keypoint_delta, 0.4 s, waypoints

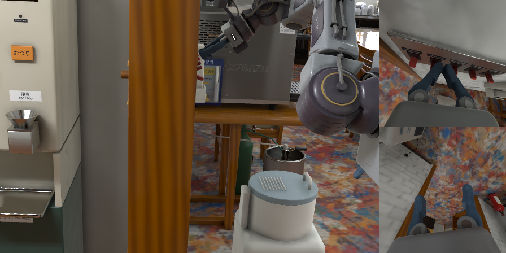R 462 497 1092, -22 98 -4, 79 16 -59, 72. L 47 232 1211, -80 60 -4, -5 0 100, 0. Camera 1491, 2 33 94, 100 -5 0

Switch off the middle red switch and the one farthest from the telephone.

R500500500500500500500500500 L491525532497497506497497497
